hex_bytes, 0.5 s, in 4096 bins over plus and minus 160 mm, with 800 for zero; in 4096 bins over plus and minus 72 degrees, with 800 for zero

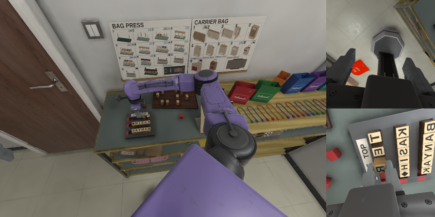R -149 611 452, 0 100 0, 13 0 -99, 21. L -394 286 58, 0 100 0, 69 0 72, 94. Head -46 51. Camera 692, 0 78 63, 100 0 0

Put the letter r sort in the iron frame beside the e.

8047FE8F2800800800FFF800800800800800800000800800
